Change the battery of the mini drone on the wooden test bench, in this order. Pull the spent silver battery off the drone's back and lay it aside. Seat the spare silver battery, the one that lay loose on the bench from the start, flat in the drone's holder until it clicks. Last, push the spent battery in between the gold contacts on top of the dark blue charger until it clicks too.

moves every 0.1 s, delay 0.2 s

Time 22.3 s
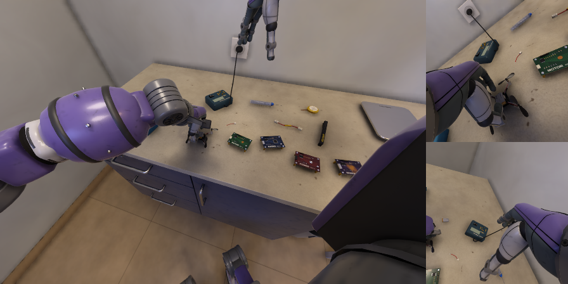C552 R527535351500600500455500589096t515488623i521606624m504606625r487607622e600494287 L488593329501600500471500404015t517474606i517432608m506457574r490460566e417545264

Li500505500
Lt500498500i500505500
Lt500497500i501505500
Lt500496500i501505500
Lt500496500i501505500
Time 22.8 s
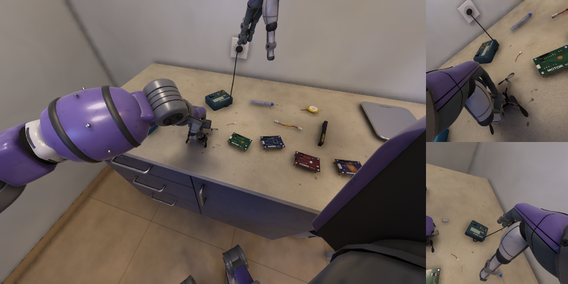C552 R527535351500600500455500589096t515488623i521606624m504606625r487607622e600494287 L488593329501600500471500404006t517469606i518441608m506457574r490460566e417545264

Lt500496500i500505500
Lt500497500
Lt500497500
L500501500t500497500
L500503500t500496500
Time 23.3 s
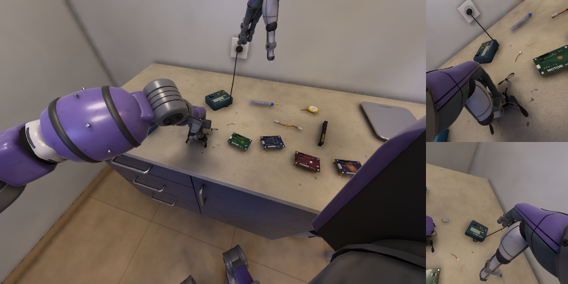C552 R527535351500600500455500589096t515488623i521606624m504606625r487607622e600494287 L488593329501600500471500404000t518464607i519448608m506457574r490460566e417545264

L500505500t500495500
L500505500t500498499i500502499
L500503500t501498498i501504498m500500498r500500498
Lt501493495i502508495m500500497r500500497
Lt502487492i503513492m500500497r500500497
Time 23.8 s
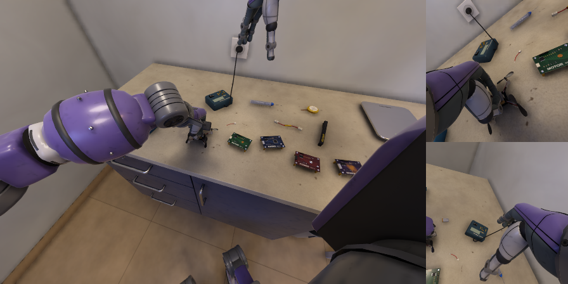C552 R527535351500600500455500589096t515488623i521606624m504606625r487607622e600494287 L488594329501600500471500404000t517460607i519448608m506457574r490460566e417546264

Lt502485490i503514490m500500497r500500497
Lm500500497r500500497
L500503500i503513491m500500497r500500497
L500506500m500500497r500499497
L499509500m500500497r500499497
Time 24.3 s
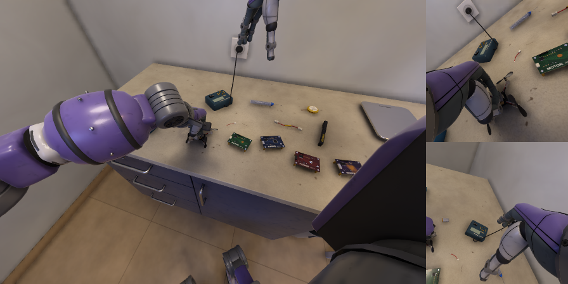C552 R527535351500600500455500589096t515488623i521606624m504606625r487607622e600494287 L488594329501600500471501404000t517460606i519450607m507457569r490460561e417546264

L499511500m500500497r500499497
L499513500499500501500r500499498
L499514499m500499498
Lr500499499
L499511499m500499499
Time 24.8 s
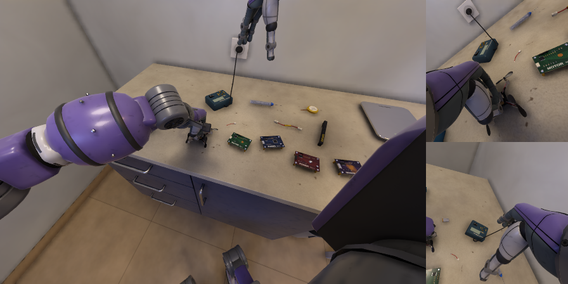C552 R527535351500600500455500589096t515488623i521606624m504606625r487607622e600494287 L488595330501600502471502404000t517460605i520450606m507456564r490458557e417547264

L499507499
L499504499
L499502499
L499501499e500496501
L500500499
L500500500
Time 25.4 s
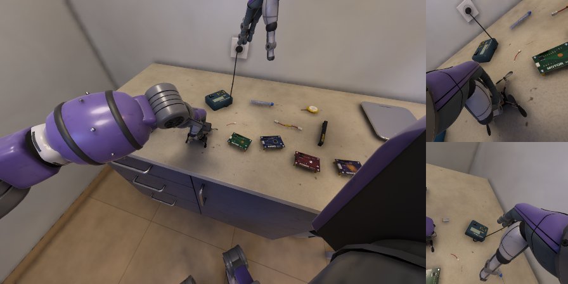C552 R527535351500600500455500589096t515488623i521606624m504606625r487607622e600494287 L488595329501600500471501404000t517460605i519450607m507455563r490457556e417546264

hold
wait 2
Ri498500500m500487500r500495501
Ri496500500m500461491r500472499
Ri495500500m501444468r501440477 Lt502486491i503512491
Rm502455454r502443452
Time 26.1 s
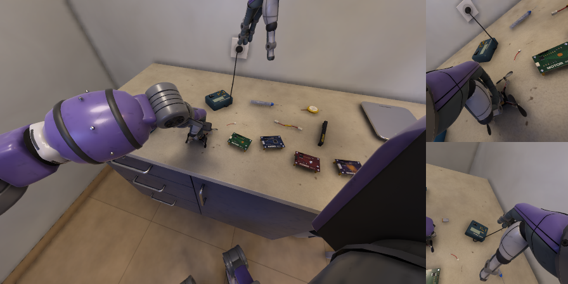C552 R527535351500600500455500589096t515488623i521606624m504603625r487606622e600494287 L488594329500600500471500404000t517460606i519450607m507455563r490457556e417545264

Ri498500500m502479461r506470453 Lt502487491
Rm501495481r502494470 Li503511492
hold
Rm500500498r500500495 Lt502488491
R498502500500501500500t500504501i500496501 L500499500t502490492i503508493
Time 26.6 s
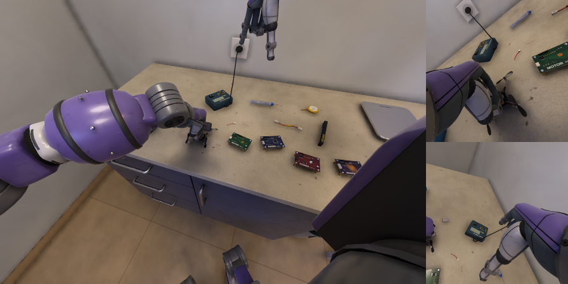C552 R527535351500600500455500589072t515488623i515605624m506543576r490541570e600494287 L488594329500600500471500404000t517460606i519450607m507455563r490457556e417545264

R492508501500504501500t500510501i500490501 L500497500t501499497i501498498m500501503r500501503
R487513501499507501500t500512501i500489501 L499491499t500513501i499483501m500501504r500501506
R484516501499509501500t500511500i500487496 L495481498t499520502i498476502m500501509r500502509
R482518501500510501500t500510494i500487488 L487476494t499518502m500500506r500502507
R480519501500510502500t500512487i501487483 L473480486500499500500i498492500m499500506r500501504
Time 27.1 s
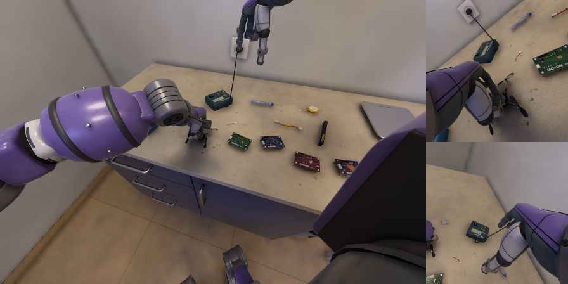C552 R523539351499600499462500592055t515499624i515594625m506544574r490541567e597492288 L488592329500600500471500404004t518466605i519440607m507456567r490458560e417544264

R478521501500512502500t501511483i501490487 L461484479500498500500t500502500i499499500e466489474
R477521501500512502500t501509488i501491494 L456486477500498500500m500500502e464489468
R477521501500512502500i500497499 L456486477500498500500t500499500i500501500e467490466
R479521502500512502500t500503498i500496500 L458486477499498500500i500501500e470491465
R478522502500512503500t500504499i499500500e474503518 L456486477499498500500t500499500i500501500e472491462
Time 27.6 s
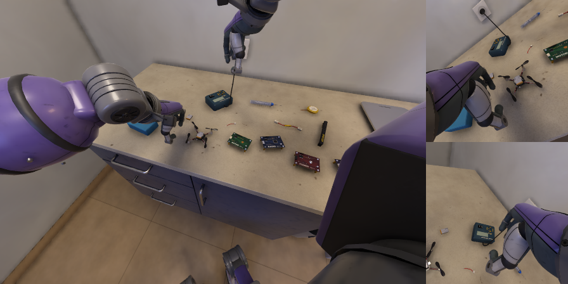C552 R511550352496600499482500598027t517517607i517574607m506544574r490541567e585484294 L470582320500600501474501404023t517479606i517427608m506457574r490460566e403539254

R478521501500512503500t500507498i501493498m500500499r500500498e479513522 L456486478499498500500e475491460
R479521501500512502500t500501500i500499500m500500501r500500499e479517523 L458487478i500501500e478492460
R478522502500512502500t500501500i500498500m500500501e477519522 L459487479499498500500t500499500e481492460
R478521501500512502500t501511497i502489496m500500498r500500499e477520520 L465489482
R479521501500512502500t500501500i500501500m500500499r500500501e477523520 L474491487500499500500
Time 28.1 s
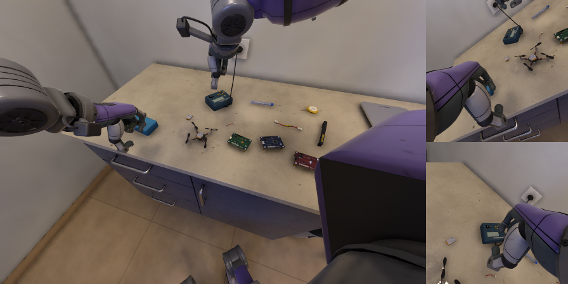C552 R500561353493600500502500600019t516522606i517569607m506544574r490541565e571487304 L448575309500600500477500403021t517478606i517428608m506457574r490460566e388534233

R479521502501511502500t500498501m500500501e476523518 L484494492
R479521502501511502500e475526517 L493498496
R479522501501511502500m500500501e476527515
R482524501501510502500e478529513
R485525501501508502500e481530511
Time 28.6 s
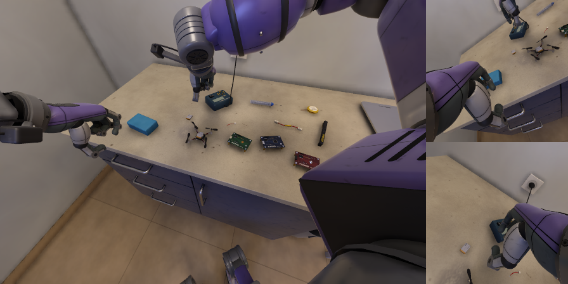C552 R487573354489599503527500596019t517523606i517571607m506543575r490541566e558499315 L436571303501600500478501402020t517478606i517429607m506457574r490460566e383532221

R488523500500506501500e487527508
R491520500500505501500e489523506
R496516500e495518504
R498511500e498510502
R500507500e499506501
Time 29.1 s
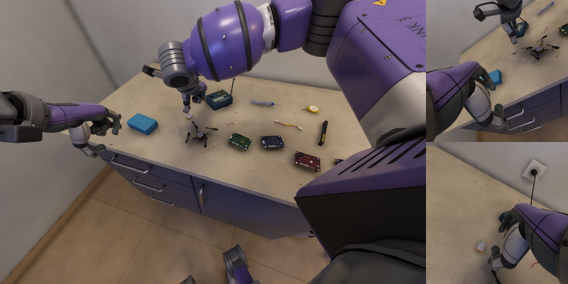C552 R480585354487599505539500592019t517523606i517571607m506543575r490541566e549514320 L436570303500600500478500402020t517478606i517429607m506457574r490460566e383532221

hold
hold
hold
R494510502e498519502
R489520504e495543504
R491526503500499500500e498550502
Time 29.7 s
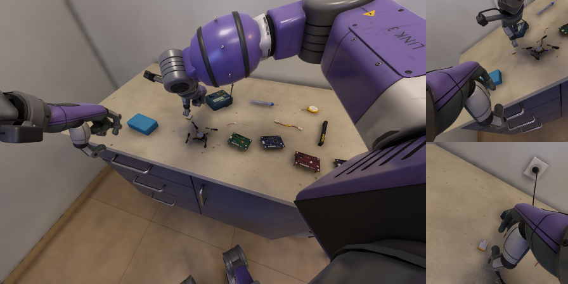C552 R480587354487599505539500592019t517523606i517571607m506543575r490541566e548517321 L436571303500600500479500402020t517478606i517429607m506457574r490460566e383532221

R495524502e501548499
R498515502e502534497
R500511500e500519498
R500507500e500508499
R501506499e500506499
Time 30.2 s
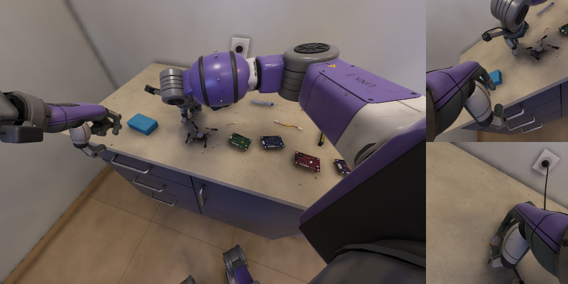C552 R476598356487599505538500593019t517523606i517571607m506543575r490541566e547539321 L436571303500600500478500402020t517478606i517429607m506457574r490460566e383532221

R501503500
hold
hold
R500500500t500505500i500496500
R500499500
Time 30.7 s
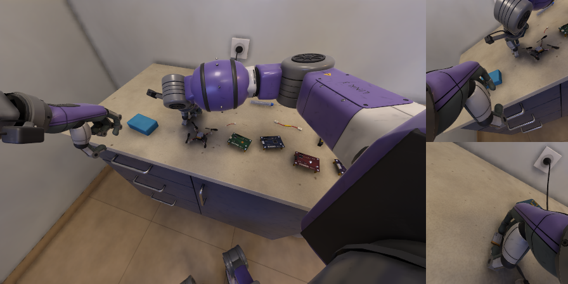C552 R476600356487599505538500593020t517523606i517571607m506543575r490541566e548542321 L436571303500600500479500402020t517478606i517429607m506457574r490460566e383532221

Ri501496500
R499498500t501502500i501496500
R499497500i500496500
R499493500t500502500i500496500
R500483500t500499500i499500500e499480503
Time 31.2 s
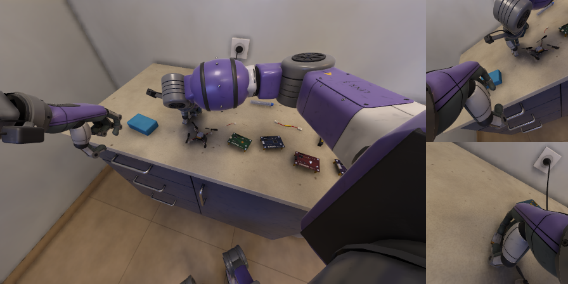C552 R476600356487599505538500593012t517528606i518565607m506543575r490541566e547541321 L436571303500600500479500402020t517478606i517429607m506457574r490460566e383532221

R501473501500501500500t500501499i500498499m500500498r500500499e501469503
R508467505501504501500t500504498i501496498m500500497r500500497e507466501
R517468510501508503500t500506498i501494498m500500497e513471500
R526480517502512505500t500506498m500500497r500500497
R532491521503515505500i501493498m500500497r500500497e521493498
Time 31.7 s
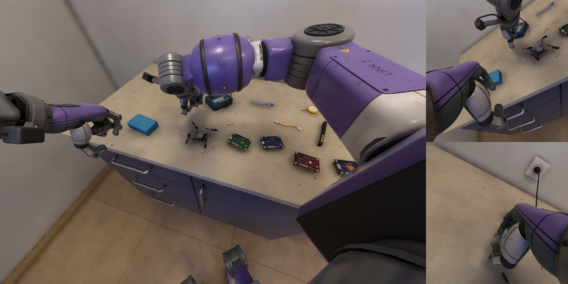C552 R479587358486599507542499591011t517528606i518564607m506543572r490541564e548530322 L436571303500600500479500402020t517478606i517429607m506457574r490460566e384532221

R535496522504517505500i501493497m500500497r500500497e521492497
R536497522504517506500m500500497r500500497
R535497523504517506500
R534497523505517505500m500500497r500501497
R533497521505516504500
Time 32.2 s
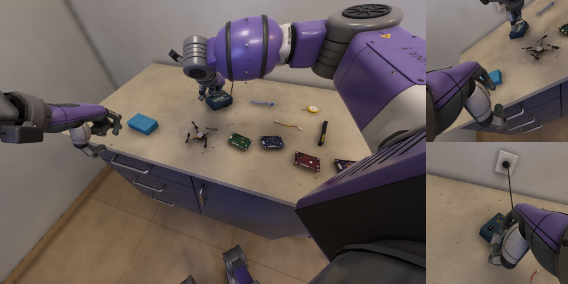C552 R496582369479596518566500575011t517528607i518564608m506543567r490541560e560524320 L436571303501600500478500402020t517478606i517429607m506457574r490460566e383532221

R532497520505515504500t500506497m500500497r500501498
R524498515504511503500
R516499511503508501500m500501498r499501499
R508500505502504500500
R502500501
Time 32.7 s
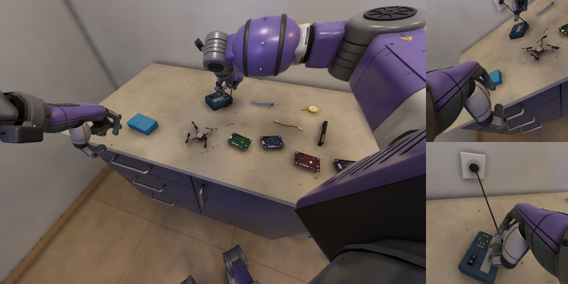C552 R512581379479592532583500555011t517528607i518564608m506544564r490542557e568524318 L436571303500600500479500402020t517478606i517429607m506457574r490460566e383532221

hold
R499500500500500500500
R499501501
R495506506
R491511512
R490515515
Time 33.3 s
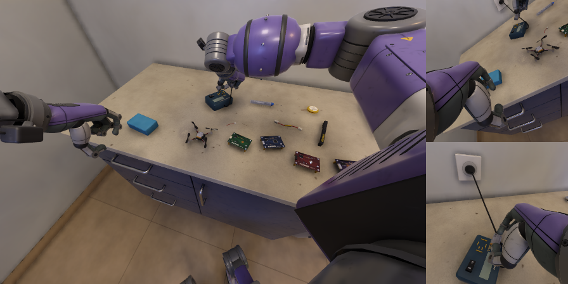C552 R513581380479592533585500553011t517528607i518564608m506544563r489543556e568525318 L436571303500600500479500402020t517478606i517429607m506457574r490460566e383532221

R491516514
R494514508e490510502
R497511503500500501500
R499509501
R501506500
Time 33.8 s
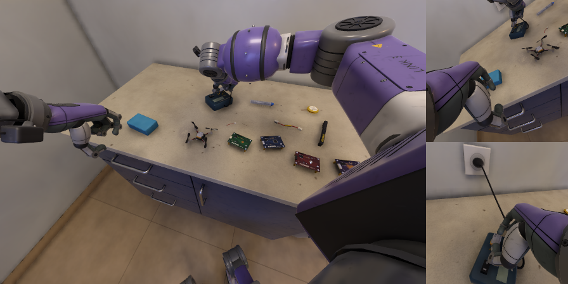C552 R509588387479592533585500553011t517528607i518564608m506544563r489543556e561528320 L436571303500600500479500402020t517478606i517429607m506457574r490460566e383532221

R501503499
R502501498
R502500498498500498500
R501500499495500496500
R499500500491500494500
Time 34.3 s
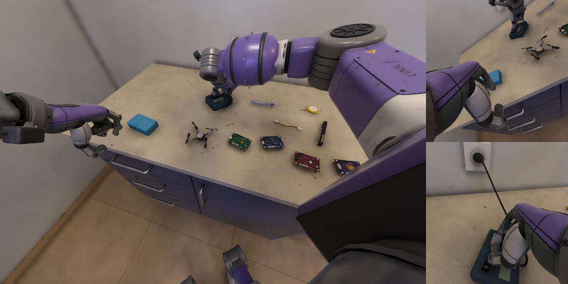C552 R509591387479592533585501553011t517528607i518564608m506544563r489543556e561530320 L436571303500600500479500402020t517478606i517429607m506457574r490460566e383532221

R499501500488500493500
R499501500488500493500
R499501500490500494500
R499502501494500496500
hold
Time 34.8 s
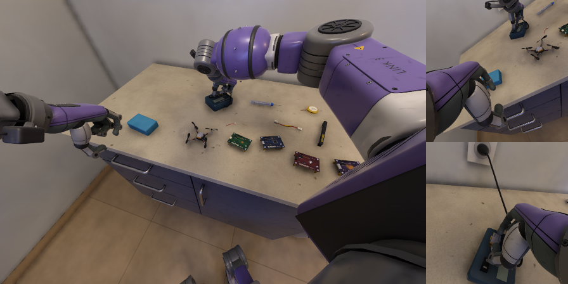C552 R509591386487597519585501553011t518528607i518564608m506544563r489543556e554529321 L436571303500600500479500402020t517478606i517429607m506457574r490460566e383532221

hold
Rt500505498i501494498
Rt500502499i500498499
Rt500499500i500501500
Rt500498500
Rt500497500i500502500
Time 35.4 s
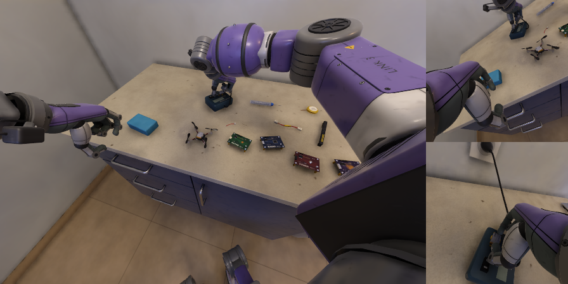C552 R509592386492599512585501553011t518529607i518564608m506544563r489543556e550529322 L436571303500600500479500402020t517478606i517429607m506457574r490460566e383532221

Rt500497500i500503500
Ri500503500
Rm500499503r500499503
Rm500499507r500499505
R500498500t499500500m500499508r501499505
R500495501499500499500m500500506r501499505
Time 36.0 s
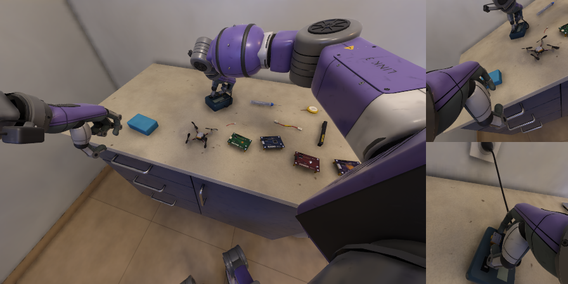C552 R509592386492599512585501553016t518525606i518568608m506544563r489543556e550529322 L436571303500600500479500402020t517478606i517429607m506457574r490460566e383532221

R500493501497500498500m500500504r500499505
R499493501495500496500m500500503
R499495500496500497500
R500498500498500499500
hold
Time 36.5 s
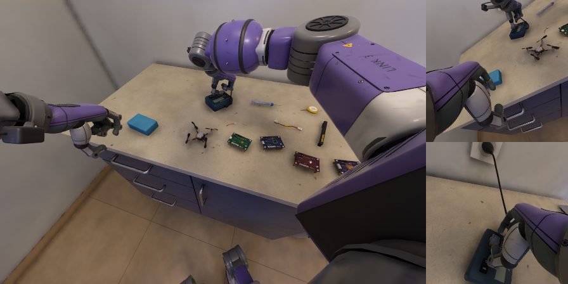C552 R509590386495600508585500553016t517525606i518568608m506543573r490541565e548528322 L436571303500600500479500402020t517478606i517429607m506457574r490460566e383532221

hold
Rt501503500i500497500
Rt501505500i500495500
Ri500495500
Rt500503500i500495500
Rt500502500i501495500
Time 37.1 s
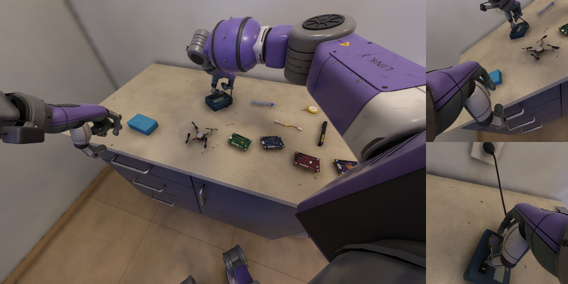C552 R509589386496600506585500553012t517527606i518566608m506543574r490541566e547528322 L436571303500600500479500402020t517478606i517429607m506457574r490460566e383532221

Rt500502500i501495500
Rt500503500i501495500
Rt500503500i500495500
Rt500503500i500495500
Rt500503500i500495500
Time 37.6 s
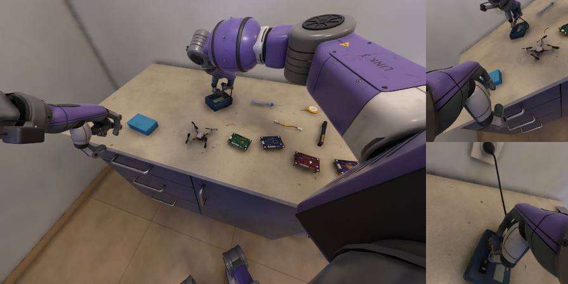C552 R509589386496600506585500553004t518532607i519558608m506543574r490541566e547528322 L436571303500600500479500402020t517478606i517429607m506457574r490460566e383532221

Rt500503500i501496500
Rt500504500
Rt500504500
R500502500t500504500
R500504500t500505500
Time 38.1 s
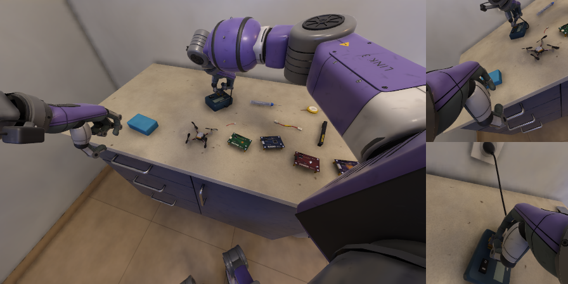C552 R509589386496600506585500553000t518537607i519552608m506543574r490541566e547528322 L436571303500600500479500402020t517478606i517429607m506457574r490460566e383532221

R500505500t500501499i500498499
R500504500t500502498i500496498m500500498r500500498
R500502500m500500497r500500497
Rt501508495i501492495m500500497
Rt502513492i503488492m500500497r500500497
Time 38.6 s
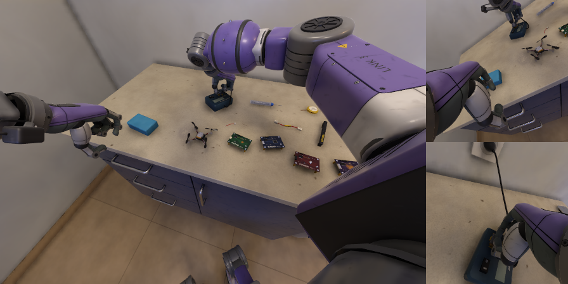C552 R509591386496600506585500553000t517540607i519551608m506543573r490541565e547528322 L436571303500600500479500402020t517478606i517429607m506457574r490460566e383532221

Rt503515490i502487490m500500497r500500497
R500501500t503515491m500500497e501504500
R500504500m500500497r500501497e501507500
R500507500m500500497e500508500
R500510500m500500497r500501497e499510500
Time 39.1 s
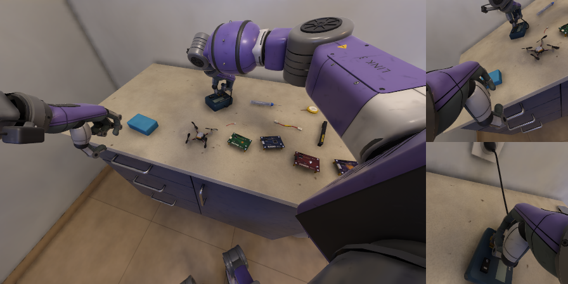C552 R509591386496600506585500553000t516541606i520550607m506543568r490541560e547529322 L436571303500600500479500402020t517478606i517429607m506457574r490460566e383532221

R500513500i503487491e500511499
R501514500m500501498r500501498e501510499
Re499509500
R500511500r500501499
R500508500m500501499
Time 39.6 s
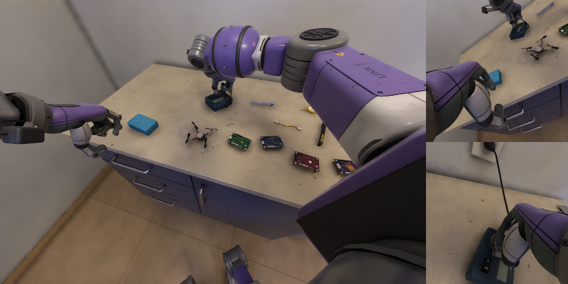C552 R509591387495600507585500553000t516541605i520550607m507544564r490542557e547532322 L436571303500600500479500402020t517478606i517429607m506457574r490460566e383532221

R500505500e499496500
R500502500e499494500
R500501500e499496500
R500500500
R500499499
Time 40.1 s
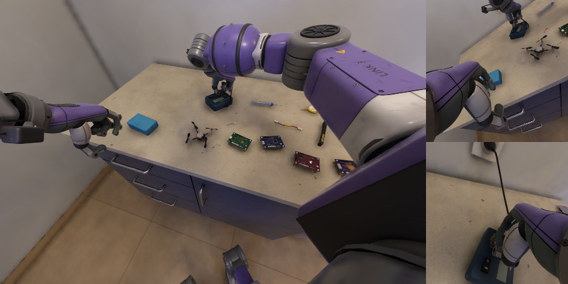C552 R509591386496600506585500553000t516541605i520550607m507545563r490543556e547531322 L436571303500600500479500402020t517478606i517429607m506457574r490460566e383532221

hold
R501500500
hold
hold
hold
R500497500t503511493i502490493m500500501r500500501
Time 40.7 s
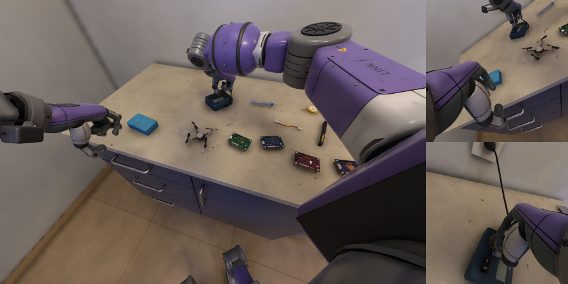C552 R509591386496600506585500553000t516541606i519550607m507545563r490543556e547530322 L436571303500600500479500402020t517478606i517429607m506457574r490460566e383532221

R500492500t501499500i499505498m500500502r500498504
R500483499t499482502i497523501m500500506r500498508
R502474496t499475502i496528501m500499506r500500507
R508468486t499481500i498521501r500499506
R514468474t500489499m500500505e529475496
R518472468m500499505
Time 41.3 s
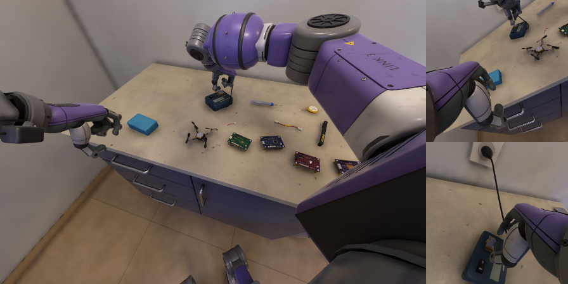C552 R510584385496600506585500553016t515526608i517570608m507545568r490541563e549526322 L436571303500600500479500402020t517478606i517429607m506457574r490460566e383532221

R519476467t501498500i500499500e532478491
R515483474
R510489482
R504495492
hold
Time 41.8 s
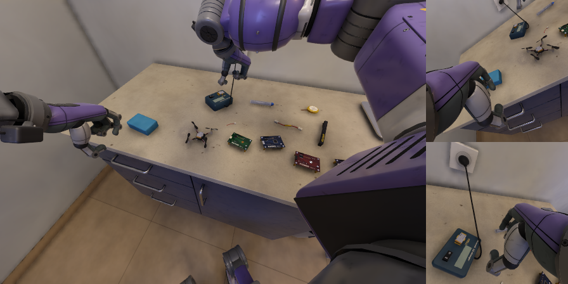C552 R517570371496600507585500553030t516516607i516578608m507543574r490540566e565515318 L436571303501600500479500402020t517478606i517429607m506457574r490460566e383532221

R500500500
hold
hold
R500501500
hold
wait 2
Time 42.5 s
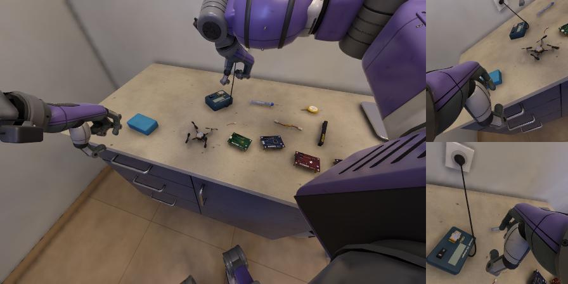C552 R519568368496600506585500553029t516516607i516577608m507543574r490540566e567514317 L436571303500600500478500402020t517478606i517429607m506457574r490460566e383532221

hold
hold
hold
hold
hold
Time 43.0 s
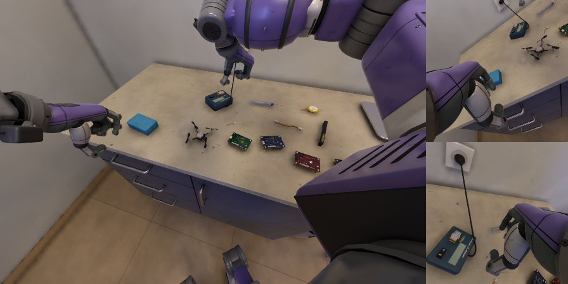C552 R519568368496600506585500553029t516516607i516577608m507543574r490540566e566514317 L436571303500600500479500402020t517478606i517429607m506457574r490460566e383532221

hold
hold
hold
hold
hold
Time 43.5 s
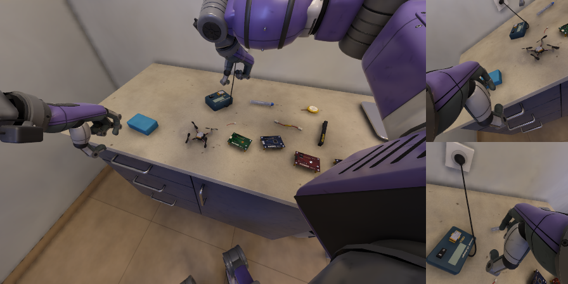C552 R519568368496600506585500553029t516516607i516577608m507543574r490540566e566514317 L436571303500600500479500402020t517478606i517429607m506457574r490460566e383532221

done
